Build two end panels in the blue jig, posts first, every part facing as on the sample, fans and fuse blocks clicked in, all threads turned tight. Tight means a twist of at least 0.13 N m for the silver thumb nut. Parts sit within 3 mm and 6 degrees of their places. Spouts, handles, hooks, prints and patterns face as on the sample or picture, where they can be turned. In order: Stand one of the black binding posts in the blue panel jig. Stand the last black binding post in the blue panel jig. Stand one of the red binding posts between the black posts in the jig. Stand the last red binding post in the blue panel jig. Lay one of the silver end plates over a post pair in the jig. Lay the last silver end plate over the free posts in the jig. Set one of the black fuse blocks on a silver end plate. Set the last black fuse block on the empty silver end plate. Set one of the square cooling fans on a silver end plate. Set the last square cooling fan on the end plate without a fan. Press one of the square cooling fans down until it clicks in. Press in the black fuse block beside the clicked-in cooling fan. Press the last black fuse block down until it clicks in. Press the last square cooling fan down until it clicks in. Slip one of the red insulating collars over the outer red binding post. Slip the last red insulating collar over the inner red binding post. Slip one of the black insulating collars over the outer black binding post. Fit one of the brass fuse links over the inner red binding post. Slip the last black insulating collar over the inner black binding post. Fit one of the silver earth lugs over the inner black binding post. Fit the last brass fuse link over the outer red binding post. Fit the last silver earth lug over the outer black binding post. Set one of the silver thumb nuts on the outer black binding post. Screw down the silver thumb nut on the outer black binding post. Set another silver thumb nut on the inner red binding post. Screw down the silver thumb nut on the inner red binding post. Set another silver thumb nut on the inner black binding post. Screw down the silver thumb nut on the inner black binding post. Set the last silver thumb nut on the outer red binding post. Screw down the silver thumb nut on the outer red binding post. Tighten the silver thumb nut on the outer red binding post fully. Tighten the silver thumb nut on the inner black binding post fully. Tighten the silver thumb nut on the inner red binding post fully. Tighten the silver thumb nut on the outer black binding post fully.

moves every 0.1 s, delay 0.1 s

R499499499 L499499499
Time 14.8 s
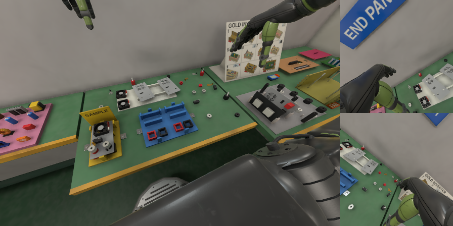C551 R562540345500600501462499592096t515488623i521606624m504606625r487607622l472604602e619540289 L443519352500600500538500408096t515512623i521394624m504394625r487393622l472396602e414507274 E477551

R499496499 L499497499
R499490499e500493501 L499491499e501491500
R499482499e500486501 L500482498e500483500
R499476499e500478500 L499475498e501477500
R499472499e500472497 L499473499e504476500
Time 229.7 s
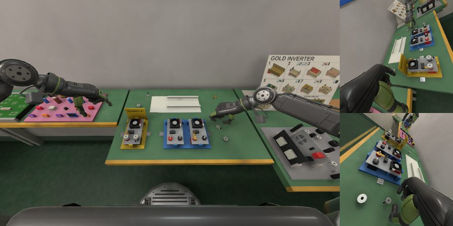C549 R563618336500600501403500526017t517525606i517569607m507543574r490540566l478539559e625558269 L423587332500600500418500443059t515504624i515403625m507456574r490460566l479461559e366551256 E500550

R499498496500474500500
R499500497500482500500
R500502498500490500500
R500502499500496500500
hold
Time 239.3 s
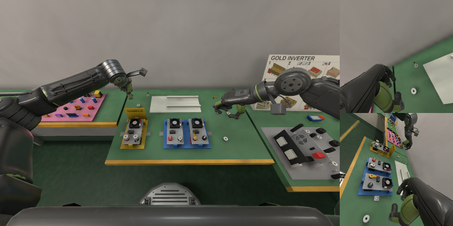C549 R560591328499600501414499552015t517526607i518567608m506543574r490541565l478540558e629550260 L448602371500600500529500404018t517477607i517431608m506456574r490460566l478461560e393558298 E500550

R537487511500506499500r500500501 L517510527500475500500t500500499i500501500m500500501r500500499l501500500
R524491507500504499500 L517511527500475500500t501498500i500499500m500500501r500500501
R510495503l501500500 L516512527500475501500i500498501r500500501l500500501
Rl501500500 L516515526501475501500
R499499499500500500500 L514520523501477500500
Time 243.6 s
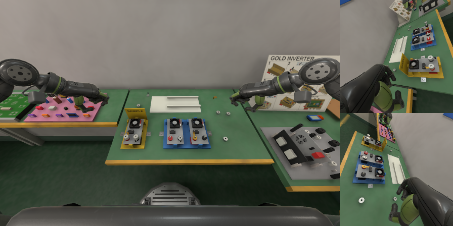C549 R574586332500600501419499558015t517526607i518567608m506543574r490541566l479539559e630549255 L423587332500600500418500442016t517475606i517431608m506456574r490460566l479461560e366551256 E500550

hold
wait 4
L501499499
hold
hold
hold
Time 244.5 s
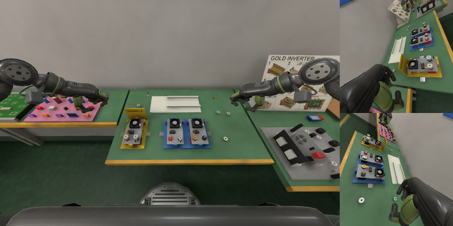C549 R574586332500600501419499558015t517526607i518567608m506543574r490541566l479539559e630549255 L423587331500600500418500443016t517475606i517431608m506456574r490460566l479461560e366551256 E500550

L500500500 B500498500
B500491500
B500479500
B500465500
B500454500
B501447500
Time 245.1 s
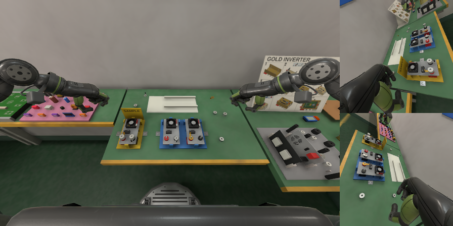C549 R575586332501600501419500558015t517526607i518567608m506543574r490541566l479539559e633549255 L424588332500600500418500443016t517475606i517431608m506456574r490460566l479461560e369551256 E500550

B501442501
B500439501
B500440501
B500443500
B500450500
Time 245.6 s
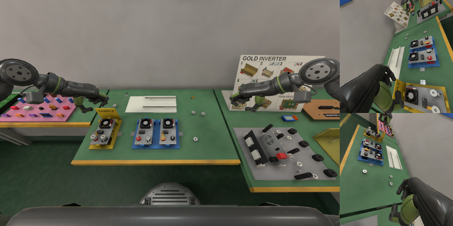C549 R574586332500600501419499558015t517526607i518567608m506543574r490541566l479539559e630549255 L423587332500600500418500443016t517475606i517431608m506456574r490460566l479461560e366551256 E500550

B500459500
B501469500
B501481500
hold
hold
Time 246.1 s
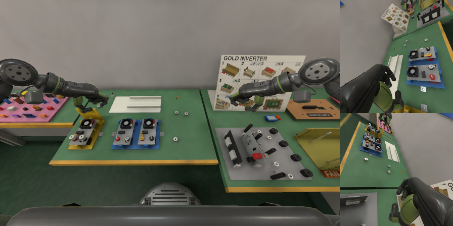C549 R574586332499600501419499558015t517526607i518567608m506543574r490541566l479539559e629549255 L422587332499600500418499443016t517475606i517431608m506456574r490460566l479461560e365551256 E500550

hold
hold
hold
hold
hold
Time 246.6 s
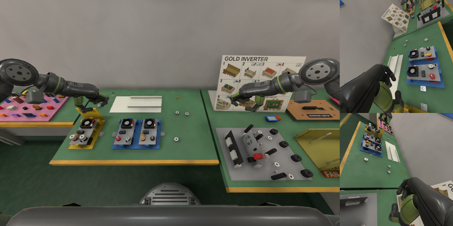C549 R574586332500600501419500558015t517526607i518567608m506543574r490541566l479539559e631549255 L423587332500600500418500443016t517475606i517431608m506456574r490460566l479461560e367551256 E500550

hold
L499499499
hold
L503500501500499500500
L512503507500497500500
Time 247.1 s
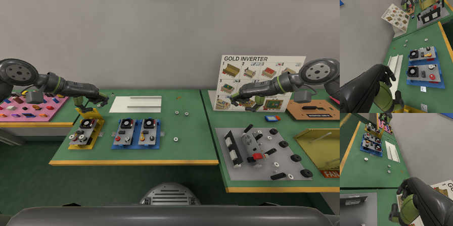C549 R574586332500600501419499558015t517526607i518567608m506543574r490541566l479539559e630549255 L423587332500600500418500443016t517475606i517431608m506456574r490460566l479461560e366551256 E500550

L524507515500494500500
L537510523500490500500
L545513528500487500500
L549514531501487500500
L550514531501486500500
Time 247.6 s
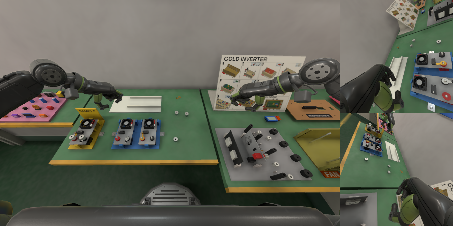C549 R574586332500600501419500558015t517526607i518567608m506543574r490541566l479539559e630549255 L437592341500600499427499432016t517475606i517431608m506456574r490460566l479461560e371553270 E500550

L551514531501486500500e532506548
L550514531501486500500e538504548
L551514532501486500500e541504545
L550515532501485500500
L550513532501485500500
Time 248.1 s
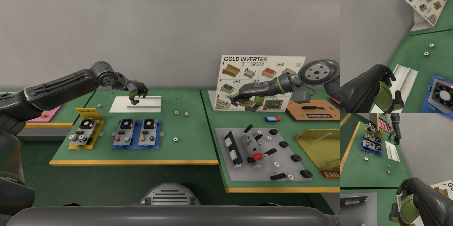C549 R574587332500600501419500558015t517526607i518567608m506543574r490541566l479539559e630549255 L464600358499600499446499416016t517475606i517431608m506456574r490460566l479461560e389557295 E500550

L550515531501486500500
L550515532501486500500
L549515532501485500500
L549515531501485500500e566504520
L548516530501486500500
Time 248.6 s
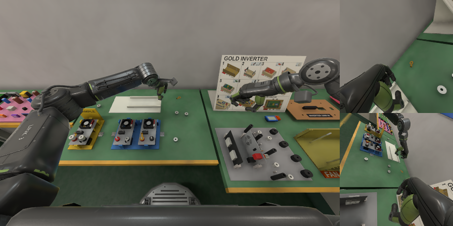C550 R574586332500600501419499558015t517526607i518567608m506543574r490541566l479539559e630549254 L492608375500600499470499404016t517475606i517431608m506456574r490460566l479461560e419561312 E500550

L544516529501488500500
L535517523500489500500
L521515515501493500500
L510512507501496500500
L501507502
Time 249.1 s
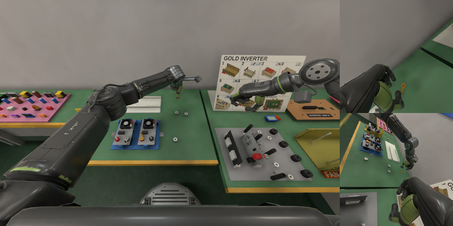C550 R574586332500600501419499558015t517526607i518567608m506543574r490541566l479539559e629549254 L512617388500600499490499401016t517475606i517431608m506456574r490460566l479461560e451564314 E500550

hold
hold
hold
hold
hold
L499498499
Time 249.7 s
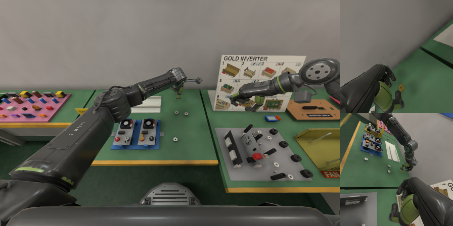C550 R574586332500600501419499558015t517526607i518567608m506543574r490541566l479539559e630549254 L513620389500600499492499400016t517475606i517431608m506456574r490460566l479461560e453565314 E500550

L498498499
hold
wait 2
L500507500500496500500
L500515500500493500500
L500517500501495500500
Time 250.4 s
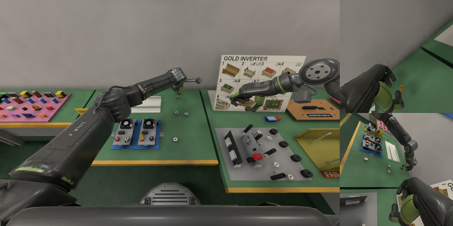C550 R574586332500600501419499558015t517526607i518567608m506543574r490541566l479539559e630549254 L513621389500600499494499400016t517475606i517431608m506456574r490460566l479461560e454565314 E500550

L499512500
L498506499
L499501499500500500500
L499499498
hold
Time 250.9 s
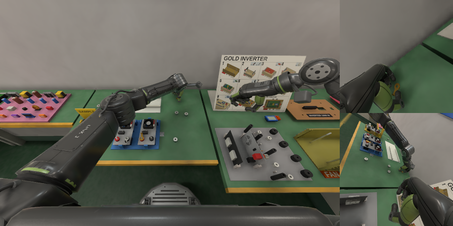C550 R574586332500600501419499558015t517526607i518567608m506543574r490541566l479539559e630549254 L513626390499600500499500400016t517475606i517431608m506456574r490460566l479461560e457568313 E500550

hold
Lt500495500i500505500
hold
Li500505500
Li501505500
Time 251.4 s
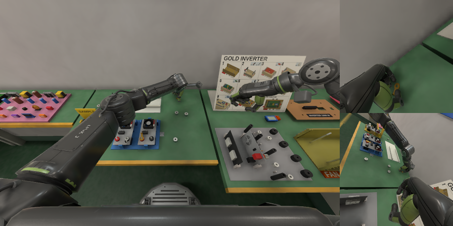C550 R574586332500600501419499558015t517526607i518567608m506543574r490541566l479539559e630549254 L513626390499600500498500400010t517471606i517435608m506456574r490460566l479461560e457568313 E500550

Li501505500
Lt500499500i501505500
Lt500498500i500505500
Lt500497500i500505500
Lt500500499i500501499
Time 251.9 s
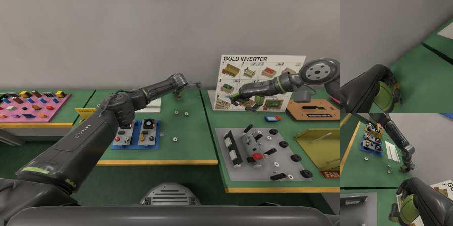C550 R574586332500600501419499558015t517526607i518567608m506543574r490541566l479539559e630549254 L513626390499600500498500400006t517469607i518440608m506456574r490460566l479461560e457568313 E500550

Lt501497498i501503498m500500498r500500498l500500498
Lm500500497r500500497l501500497
Lt501496498i501504498m500500497r500500497
Lm500500497r500500497l501499497
Lm500500497r500500497
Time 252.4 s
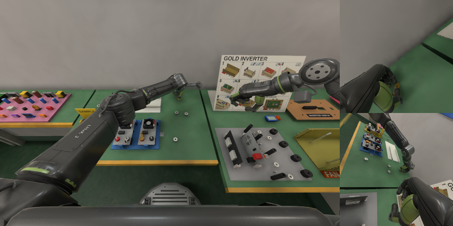C550 R574586332500600501419499558015t517526607i518567608m506543574r490541566l479539559e630549255 L513626390499600500498500400005t518468606i519440608m506456571r490460563l479461557e457568313 E500550

Lm500500497r500500497l500500498
L499498500m500500497r500500497l500500498
L499495500
L498490498500501500500m500500497r500499498l500499498
L493484493500505500500
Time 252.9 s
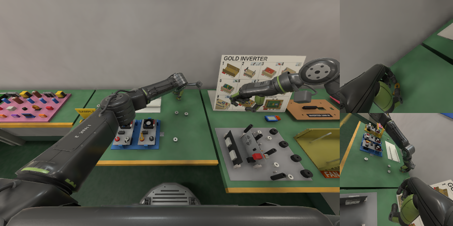C550 R574586332500600501419499558015t517526607i518567608m506543574r490541566l479539559e630549254 L513625390499600500498500400005t518468606i519440608m506456567r490460559l479460554e457568313 E500550

L487480486500510500500e466490506
L477482477500517500500t499497499m500499499r500499499l500499499
L470486468500524500500
L466489464499527499500
L466492463499528499500
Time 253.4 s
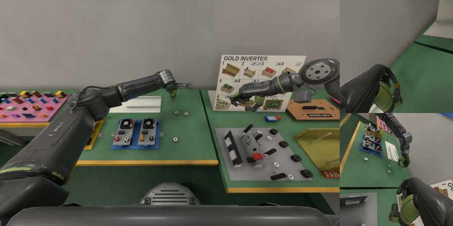C550 R574586332500600501419499558015t517526607i518567608m506543574r490541566l479539559e630549254 L503617379499600501469500405005t517468607i519440608m506455565r490459558l478459552e434564314 E500550

L466494463499529500500
L467494463499529500500t501496498i500506498r499499499
L466494463499529500500
L466494463499529500500e458494477
L466494463499529499500e462494476
